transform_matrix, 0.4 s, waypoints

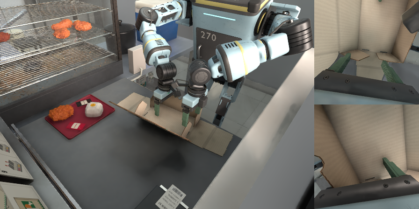R 502 -24 13, 3 0 -100, 100 4 3, 92. L 550 161 100, 0 0 -100, -100 -4 0, 91. Base. Camera 1104 442 630, -60 -51 -61, -66 75 3
right matrix: -0.040 0.999 0.028 0.502 0.999 0.040 0.003 -0.024 0.002 0.028 -1.000 0.013; gripper: 0.092
left matrix: 0.036 -0.999 -0.001 0.550 -0.999 -0.036 -0.002 0.161 0.002 0.001 -1.000 0.100; gripper: 0.091
base: 0.000 0.000 0.000

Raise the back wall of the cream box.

right matrix: -0.039 0.999 0.016 0.501 0.999 0.039 0.003 -0.024 0.003 0.016 -1.000 0.000
left matrix: 0.036 -0.999 -0.029 0.510 -0.999 -0.036 -0.003 0.159 0.002 0.029 -1.000 0.081; gripper: 0.090
